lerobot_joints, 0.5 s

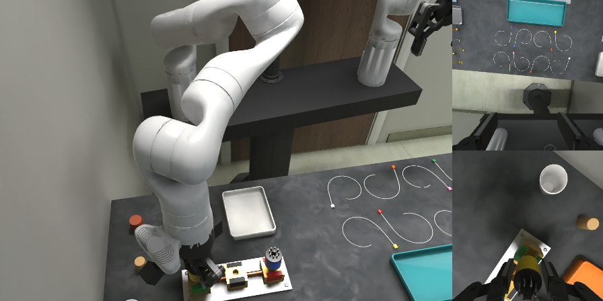R joints 21 63 69 69 122 -82 -20, 655 -402 72, 1 0 -100, -88 -48 -1, 43. L joints 23 15 -3 80 1 86 155, 441 152 320, 0 0 -100, 0 -100 0, 85. Camera 974 -413 691, -69 16 -71, 25 97 -2
{"right_j1.pos": 21.3, "right_j2.pos": 63.3, "right_j3.pos": 69.5, "right_j4.pos": 69.4, "right_j5.pos": 122.1, "right_j6.pos": -82.1, "right_j7.pos": -20.2, "right_grip.pos": 51, "left_j1.pos": 22.8, "left_j2.pos": 14.7, "left_j3.pos": -2.7, "left_j4.pos": 79.6, "left_j5.pos": 0.7, "left_j6.pos": 85.7, "left_j7.pos": 154.5, "left_grip.pos": 100}

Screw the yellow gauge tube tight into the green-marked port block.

{"right_j1.pos": 20.2, "right_j2.pos": 61.1, "right_j3.pos": 64.3, "right_j4.pos": 69.2, "right_j5.pos": 126.5, "right_j6.pos": -79.3, "right_j7.pos": 8.3, "right_grip.pos": 51, "left_j1.pos": 22.8, "left_j2.pos": 14.7, "left_j3.pos": -2.7, "left_j4.pos": 79.6, "left_j5.pos": 0.7, "left_j6.pos": 85.7, "left_j7.pos": 154.5, "left_grip.pos": 100}
